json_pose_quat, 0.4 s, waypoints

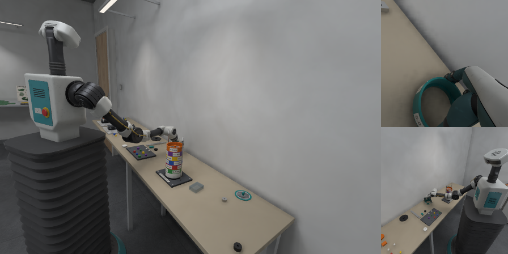R 639 -333 27, 0 -1 -100, 98 -17 0, 96, tips 15 -15 122, 24 106 124, 6 103 126, -10 40 66, -21 39 60. Base. Camera -595 -936 609, 90 36 -26, 39 -92 7
{"arm": {"position": [0.639, -0.333, 0.027], "rotation": [0.003, 0.766, 0.643, -0.002], "gripper": 0.096, "thumb": [0.015, -0.015, 0.122], "index": [0.024, 0.106, 0.124], "middle": [0.006, 0.103, 0.126], "ring": [-0.010, 0.040, 0.066], "little": [-0.021, 0.039, 0.060]}, "base": [0.000, 0.000, 0.000]}

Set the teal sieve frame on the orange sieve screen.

{"arm": {"position": [0.639, -0.334, 0.027], "rotation": [0.002, 0.766, 0.643, -0.002], "gripper": 0.087, "thumb": [0.015, 0.009, 0.127], "index": [0.024, 0.094, 0.127], "middle": [0.006, 0.090, 0.125], "ring": [-0.010, 0.040, 0.063], "little": [-0.021, 0.039, 0.057]}}
